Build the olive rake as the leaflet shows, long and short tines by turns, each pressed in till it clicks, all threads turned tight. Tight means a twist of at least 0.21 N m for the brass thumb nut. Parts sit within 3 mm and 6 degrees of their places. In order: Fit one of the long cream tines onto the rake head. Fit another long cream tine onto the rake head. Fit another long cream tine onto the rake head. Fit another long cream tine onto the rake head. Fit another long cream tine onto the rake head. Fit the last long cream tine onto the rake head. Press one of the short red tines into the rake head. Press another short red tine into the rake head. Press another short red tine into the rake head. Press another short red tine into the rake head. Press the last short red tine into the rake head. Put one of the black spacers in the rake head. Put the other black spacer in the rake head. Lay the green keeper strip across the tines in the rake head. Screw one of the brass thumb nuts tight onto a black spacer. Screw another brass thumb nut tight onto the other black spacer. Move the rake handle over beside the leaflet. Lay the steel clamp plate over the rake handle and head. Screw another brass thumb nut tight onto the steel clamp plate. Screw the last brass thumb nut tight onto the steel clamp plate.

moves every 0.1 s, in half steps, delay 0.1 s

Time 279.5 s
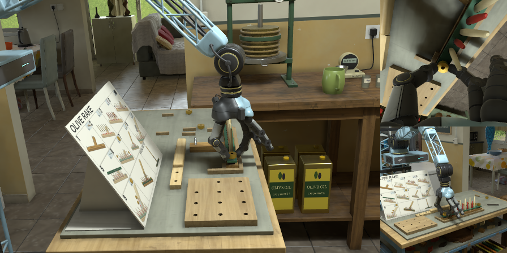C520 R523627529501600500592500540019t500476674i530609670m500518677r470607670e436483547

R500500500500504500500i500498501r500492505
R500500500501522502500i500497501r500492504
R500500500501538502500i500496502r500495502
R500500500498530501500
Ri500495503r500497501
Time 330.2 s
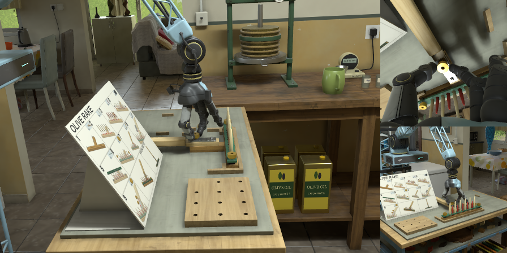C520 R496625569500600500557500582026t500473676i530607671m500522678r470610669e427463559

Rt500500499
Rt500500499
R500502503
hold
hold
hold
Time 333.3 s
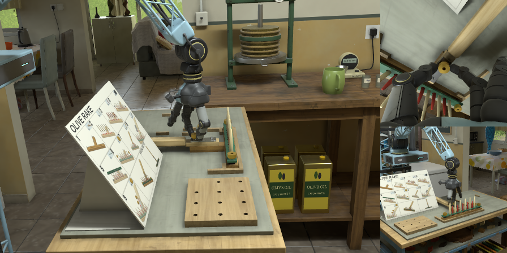C520 R496625569500600500432500574026t500474675i530621660m500523678r470622659e426468540

R500500500500476500500i500493506m500489496r500492506
R502500499500554500500t500507498i500492506m500489496r500492506
R501500502500596500500i500492506r500492505
R502500499502606499500i500492506m500489497r500492505
R502498499502606499500i500497502r500492505
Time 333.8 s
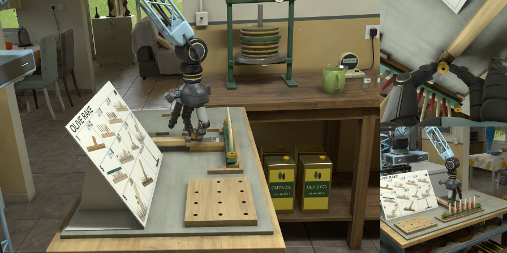C520 R496625569500600500466500594023t500475675i530608670m500522677r470610667e427466545

R501498502500606500500r500493504
R501500502500606500500t500503499m500494498r500498501
R503500500500608500500t500501500i500502499m500500499r500504498
R502498499500560500500t500499500m500501500r500505497
R500500500498472501500m500501500
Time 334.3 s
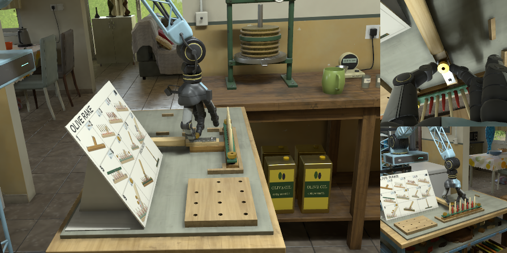C520 R496625569500600500551500586025t500474675i530607671m500522677r470608669e427463558

R499500498498410501500m500501500
R499500498500392500500
R500500500500394500500
R499500498500396500500
R499500498500396500500t500499500i500516487m500501500r500515489
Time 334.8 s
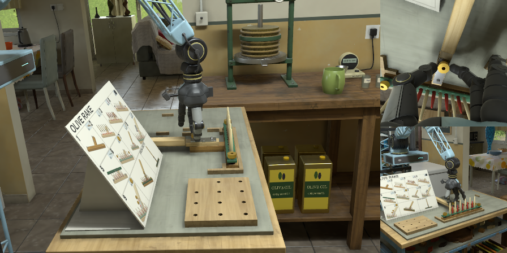C520 R496625569500600500462500592027t500474675i530608670m500524678r470610668e427466544

R499502498500398500500t500502500m500496499r500513491
R500500500500420500500t500505499i500510492m500492498r500506497
R500500500500492500500t500507498i500495504m500489497r500493505
R500500500500564500500i500492506r500492506
R500500500500598500500t500506499i500492506m500489497r500491507
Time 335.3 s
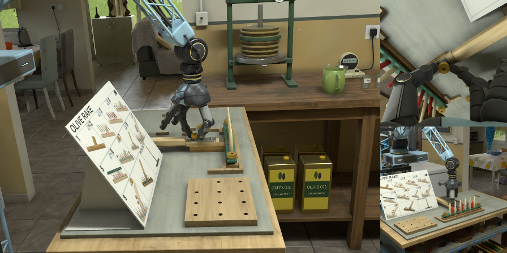C520 R496625569500600500435500576022t500476675i530616664m500522677r470613666e427468540

R501498502502606499500i500492506r500496503
R502498499502606499500i500492505
R501500502500604500500r500499500
R501500502500606500500t500502499i500499500m500496499r500499500
R503500500500606500500t500500499i500506496m500501500r500501500
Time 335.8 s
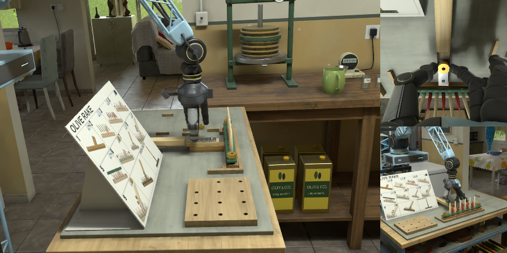C520 R496625569500600500529500596022t500476675i530606670m500521677r470605672e427464554

R502498499500544500500t500499500
R500500500500454500500m500501500r500505497
R497500500500404500500t500499500m500501500
R499500498498394501500m500501500
R500500500498394501500
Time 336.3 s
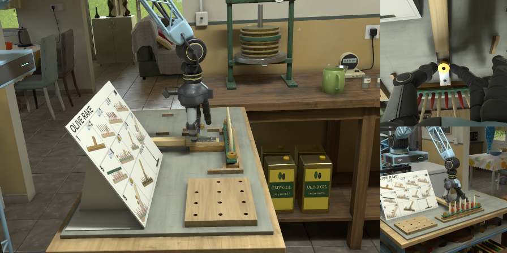C520 R496625569500600500497500600027t500474676i530612667m500524678r470609669e427465549

R499500498500394500500m500500499
R499500498500396500500i500512490m500500501r500515487
R499500498500398500500t500503499i500510492m500496499r500514488
R500500500500432500500t500506499i500503498m500490498r500508493
R500502500500508500500t500507498i500492506m500488496r500492506
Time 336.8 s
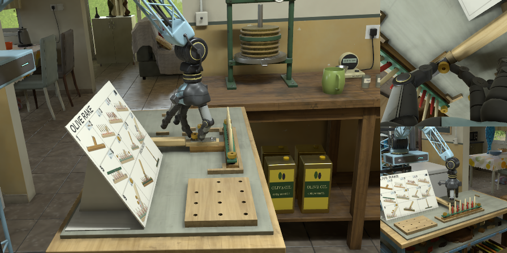C520 R496625569500600500420500560024t500475675i530621660m500523678r470621660e426469536

R501500502502572499500i500492506r500492506
R501500502502600499500t500506498i500492506m500489496r500492506e501480556
R501500502500604500500i500492505r500492505
R501500502500604500500i500492505m500489497r500492505
R503500500500606500500t500505499i500495503m500492498r500495503
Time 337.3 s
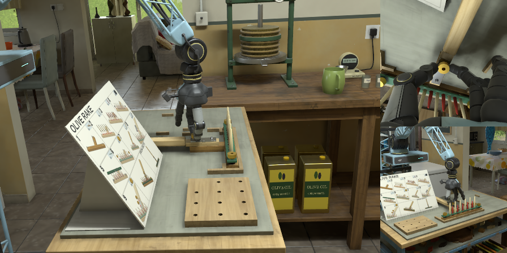C520 R496625569500600500491500600022t500476675i530608669m500521677r470608669e427465549

R503498500500608500500t500502500i500502499m500497500r500502499
R503500500500600500500t500499500i500506497m500501500r500506496
R503500500500562500500
R500500500500522500500t500499499m500501499r500503498
hold
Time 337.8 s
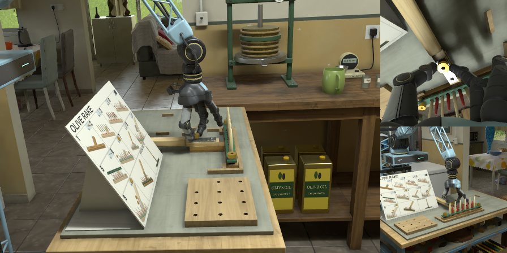C520 R496625569500600500557500582026t500474675i530613667m500523678r470612667e427463559

Ri500501499m500501500
R500500500500492500500
R500500500500454500500
R500500500500414500500t500501500i500499500
R499500498500396500500
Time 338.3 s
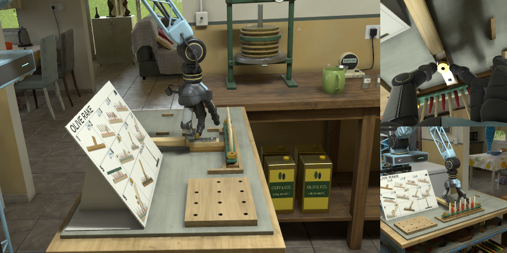C520 R496625569500600500527500596027t500474675i530613666m500524678r470612667e427464554

R499500498500392500500
R499500498500394500500
R500500500500398500500t500498501i500513490r500513490
R500500500500400500500t500499501m500499500
R499500498500404500500t500498501m500501501
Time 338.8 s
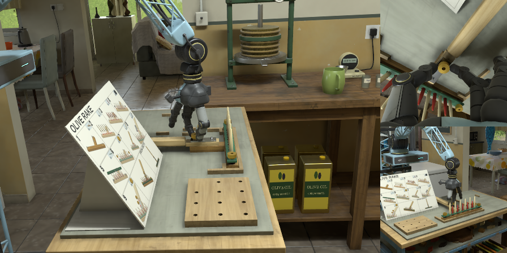C520 R496625569500600500434500575028t500473675i530621660m500524678r470621660e426468539

R500500500500462500500t500502500m500498500
R500502500500542500500i500501500m500497499r500501500
R501500504500592500500t500505498i500495504m500491497r500495505
R501498502500604500500t500507498i500493506m500488496r500493506
R502498499502606499500t500507498i500490508r500491507
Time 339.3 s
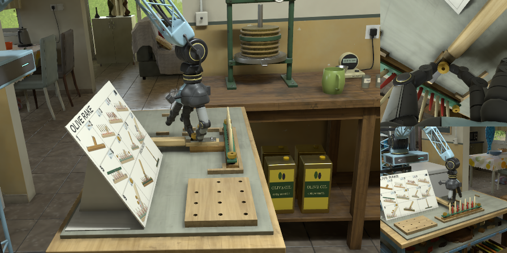C520 R496625569500600500462500593022t500475675i530618663m500521677r470621660e427467544

R500500497502606499500i500493505r500492506
R500498500500606500500t500503499i500499501m500495498r500498502
R500498500500606500500t500499500i500506496m500499500r500504497
R500498500500574500500m500501500r500505496
R500498500498490501500t500499500
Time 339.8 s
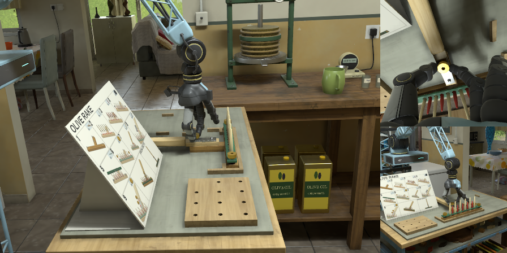C520 R496625569500600500551500586024t500475675i530613666m500522677r470618663e427463557

R499500498498420501500i500504497m500501500
R499502498500394500500
R499500498500392500500
R499500498500394500500
R499500498500396500500t500501501i500508493m500502501r500508493
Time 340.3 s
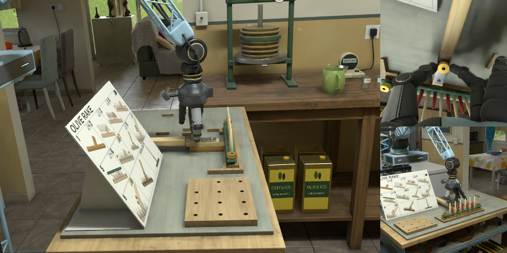C520 R496625569500600500465500594026t500474675i530617664m500523677r470616664e427466544

R499500498500398500500t500500501m500499500
R500500500500410500500t500503499i500504496m500494498r500506495
R500500500500476500500t500506498i500497502m500489497r500499501
R500502500500554500500i500492506m500489497r500493505
R501500502500596500500t500506498i500493506m500489497r500491507
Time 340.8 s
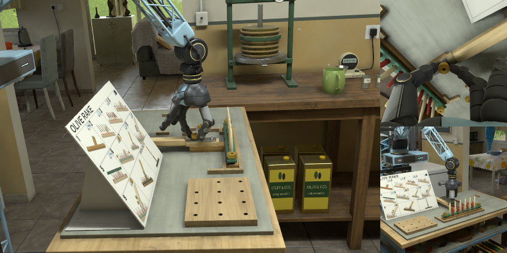C520 R496625569500600500432500574023t500476675i530614666m500522677r470619662e426468538

R501500502500604500500i500496503r500492506
R503498500502606499500t500507498i500498501r500492505
R503498500500606500500i500498501r500492505
R503500500500606500500t500503499i500499500m500495498r500498501
R503500500500608500500t500499500i500502499m500499500r500505497
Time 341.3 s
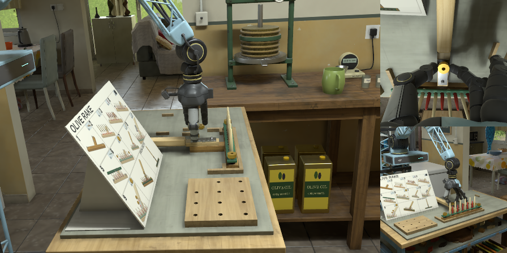C520 R496625569500600500525500597022t500476675i530609670m500521677r470607670e427465552

R502498499499560498500i500501499m500501500
R502500499499472498500t500499500m500501500e499500496
R499500498500410500500i500500501m500501500
R499500498498392501500
R499500498498394501500i500501500
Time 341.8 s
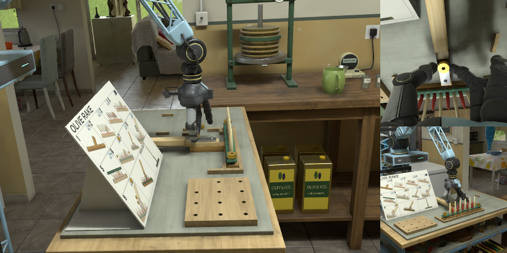C520 R496625569500600500500500600026t500474675i530610669m500524678r470613667e427465550

R498500501500396500500
R499500498500396500500t500499500i500518486m500500501r500512490
R499500498500398500500t500502500i500517487m500496499r500510492
R500500500500420500500t500505499i500510492m500491498r500504497
R500500500500492500500t500507498i500498501m500488496r500494504
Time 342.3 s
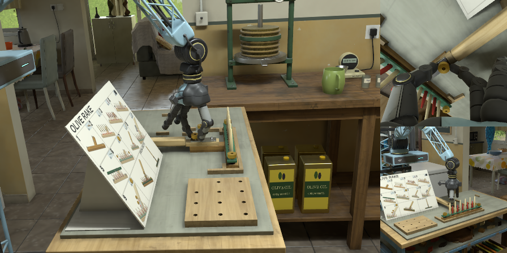C520 R496625569500600500420500561025t500475675i530621660m500523678r470622659e426469536

R499502498500564500500i500492506r500491507
R500500500500598500500t500507498i500492506m500488496r500492506
R500500500502602499500i500492506r500492505
R500500500502602499500i500492505r500492505
R500500500500604500500i500492505m500489497r500493505
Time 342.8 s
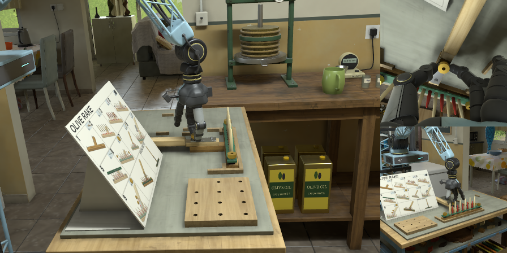C520 R496625569501600500487500599023t500476675i530610669m500522678r470609669e427465547

R501500502501606502500t500503499i500499501m500495498r500500501
R503498500500606500500t500499500i500505497m500499500r500505497
R500498500500552500500m500501500
R498500501500464500500t500499500
R499502498500408500500m500502500
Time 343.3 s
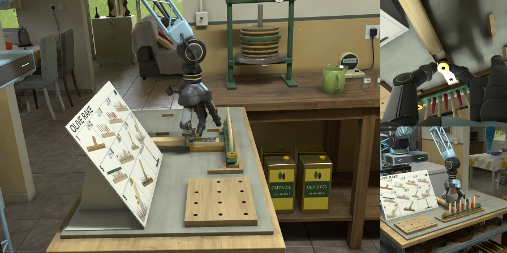C520 R496625569500600500538500592026t500474675i530612668m500523678r470611668e427464555

R500500497500392500500
R498500501500392500500
R498500501500394500500i500501499r500501499
R499500498500396500500t500502500i500513490m500498500r500513490
R500500500500400500500i500512491m500497500r500511491
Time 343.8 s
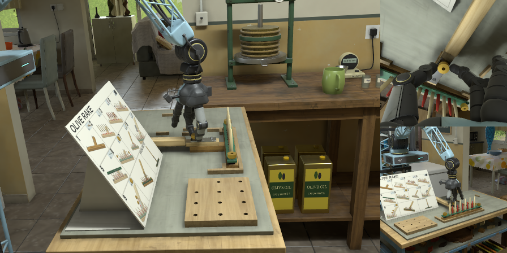C520 R496625569500600500442500582027t500474675i530614665m500524678r470614665e426468540

R500500500500426500500t500504499i500505496m500492498r500504496
R500500500500500500500t500507498i500496503m500489496r500496504
R500500500500568500500i500492506r500493505
R501500502500598500500i500492506m500489497r500494504
R501500502500602500500i500492506m500490497r500493505
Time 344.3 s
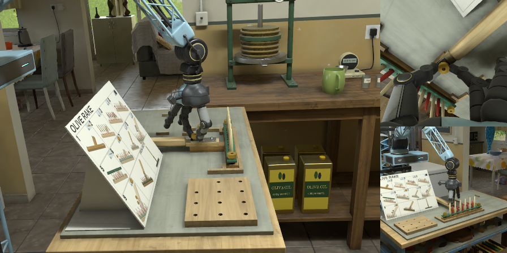C520 R496625569500600500452500588021t500477675i530615665m500521677r470613666e427468541

R503498500500604500500t500506498i500492505r500492505
R503500500500606500500t500505499m500492498r500494504
R503500500499608498500t500502499i500501499m500497499r500500499
R503498500499604498500t500499500i500506496m500501500r500505497
R503500500500566500500
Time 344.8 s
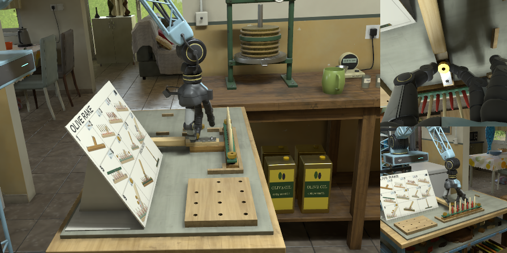C520 R496625569500600500548500588023t500475675i530610668m500522677r470608669e427464556

R500500500500524500500t500499500m500501500r500504498
Rm500501500
hold
R498500501500494500500
R500500500500458500500
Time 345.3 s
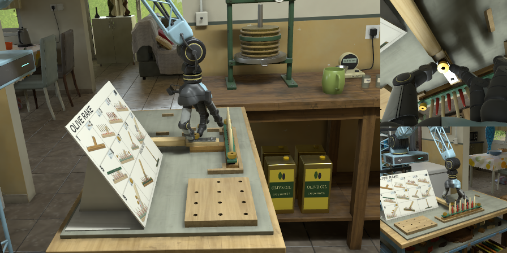C520 R496625569500600500556500583026t500474675i530614666m500523678r470612667e427464558

R500500500500418500500
R499500498500396500500e500510452
R499500498500392500500t500500499
R500500500500394500500
R500500500500398500500t500499500i500511491r500512490
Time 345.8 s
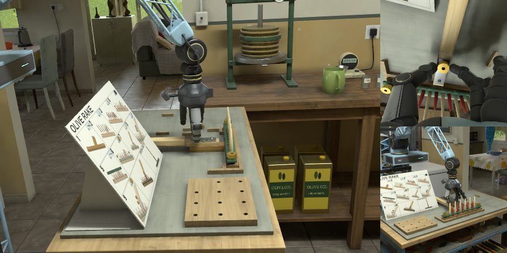C520 R496625569500600500469500595026t500474675i530614666m500524678r470612667e427466545

R499502498500400500500t500502500i500509493m500496499r500511491
R499500498498402501500t500505499i500501499m500491497r500506495
R500500500500454500500t500501501i500504497m500501501r500505495
R501500502502536499500m500498500r500502498
R504500505502586499500t500503499i500500501m500493498r500499501
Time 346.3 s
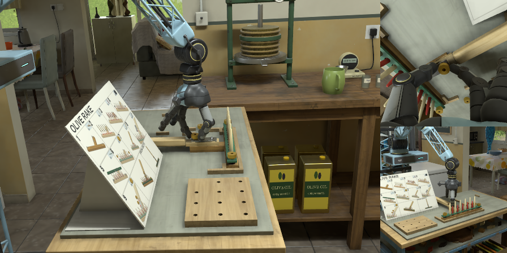C520 R496625569500600500429500570026t500474676i530623658m500524678r470623658e426469537

R502500503500600500500t500505498i500494505m500488496r500492506
R500500500500602500500i500492507r500492506
R500498500500604500500t500507498i500492506m500490497r500492506
R500498500500606500500t500504499i500496503m500493498r500497503
R502498499500606500500t500501500i500502499m500498500r500502499
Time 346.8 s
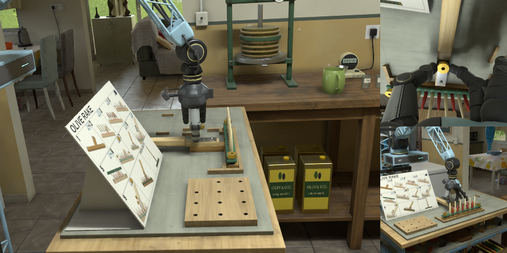C520 R496626569500600500517500598022t500476675i530614666m500520677r470615665e427465552

R500498500500586500500t500499500i500506496m500501500r500504497
R500498500500508500500m500501500
R500500500500430500500t500499500m500501500
R499500498500396500500m500501500
R499500498500394500500
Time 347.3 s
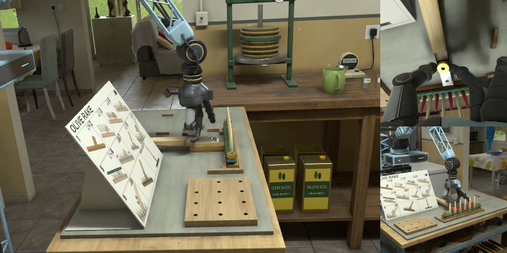C520 R496625569500600500508500600026t500474675i530619662m500523678r470618662e427465550

R497500500500396500500m500500499
R499500498500400500500i500505495m500500501r500506495
R500502497500400500500m500500501
R499500498500402500500t500503499i500502498m500496499r500503497
R500500500500454500500t500506499i500495505m500490497r500495504
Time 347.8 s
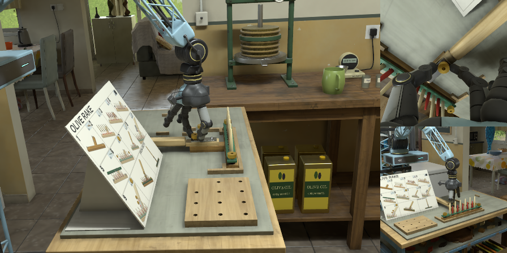C520 R496625569500600500423500564027t500473676i530623658m500524678r470623658e426470536

R501500502500534500500t500507498i500492506m500488496r500492506
R502500503500586500500t500507498i500492506r500492506
R502498503500602500500t500507498i500490507m500488496r500492506
R503498500500604497500i500495504r500492505
R503498500499604498500i500498501r500492505
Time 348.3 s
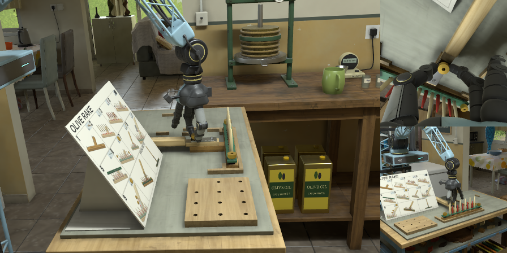C520 R496626569500600500477500597023t500476675i530607671m500522678r470612666e427466545

R504498502500606500500t500504499m500492498r500496503
R504498502500610500500t500501500m500498500r500502499
R503498500502592499500t500499500m500501500r500505497
R503498500499512498500
R502500499500432500500t500500499m500501500r500503498
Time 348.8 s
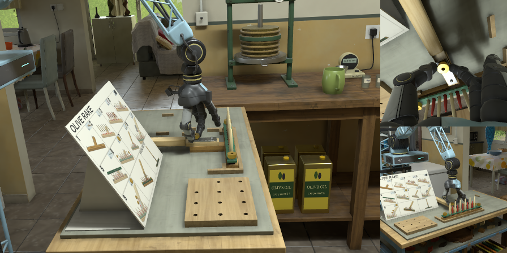C520 R496625569500600500545500590026t500474676i530603674m500523678r470612667e427464555

R500500497500398500500t500500499i500506496m500501500
R500500497500396500500
R498500501500398500500
R498500501500400500500t500499501i500514490r500512491
R499500498500400500500t500499501i500521484m500499500
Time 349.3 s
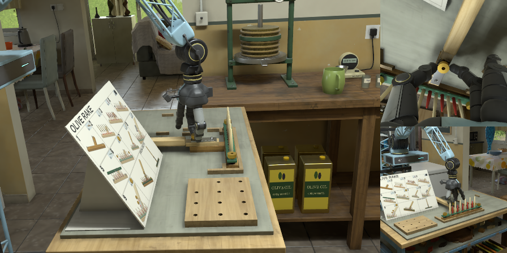C520 R496625569500600500452500588027t500473675i530605672m500524678r470615665e427468541

R499500498500400500500t500502500i500518486m500494498r500507494
R500500500500452500500t500501500i500513489m500498500r500503497
R500500500500534500500t500501500m500499500
R502500503500586500500t500503499i500503497m500494498r500503497
R501500502500602500500t500506498i500499501m500490496r500499501
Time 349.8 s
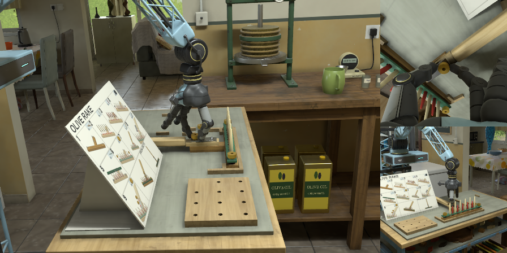C520 R496625569500600500443500582026t500473676i530620661m500523678r470621661e427468539

R502500499500602500500t500508498i500495504m500488496r500495504
R502498499500602500500i500493506r500493506
R500498500500604500500t500504499i500495504m500493498r500495504
R500498500500606500500t500501500i500501499m500498500r500501499
R502498499499588498500t500499500i500505496m500501500r500505496
